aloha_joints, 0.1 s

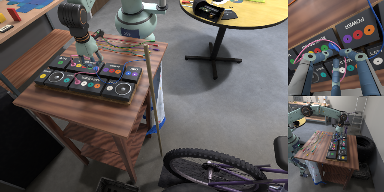R joints -4 50 42 -5 89 -30, 610 30 966, -17 -8 -98, 80 57 -19, 20, tips 0 -18 147, 16 9 147, -16 9 147. Torso joints 245. Base. Camera 1146 456 1478, -60 -21 -77, -27 96 -5
[-0.077, 0.875, 0.741, -0.081, 1.545, -0.525, 0.14, 0.000, -0.018, 0.147, 0.016, 0.009, 0.147, -0.016, 0.009, 0.147, 0.245, 0.000, 0.000, 0.000]

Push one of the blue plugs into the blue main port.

[-0.093, 1.027, 0.468, -0.116, 1.734, -0.402, 0.14, 0.000, -0.018, 0.147, 0.016, 0.009, 0.147, -0.016, 0.009, 0.147, 0.245, 0.000, 0.000, 0.000]
